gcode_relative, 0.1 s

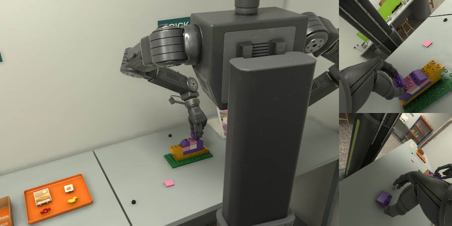R 222 -229 45, 1 0 -100, -23 97 0, 54, tips 12 6 104, 20 73 106, 5 73 105, -8 34 56, -18 33 50. L 347 44 109, 0 0 -100, 99 16 0, 26, tips 12 -19 104, 19 -57 105, 5 -58 105, -9 -35 47, -18 -35 42. Base. Camera -761 405 817, 86 -20 -46, -24 -97 -3

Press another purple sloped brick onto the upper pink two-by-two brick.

T1 G91 G1 X0.0 Y0.0 Z0.0 A0.0 B0.0 C0.0 S54.1
T2 G91 G1 X1.6 Y1.2 Z-1.6 A0.0 B-0.2 C0.2 S10.8
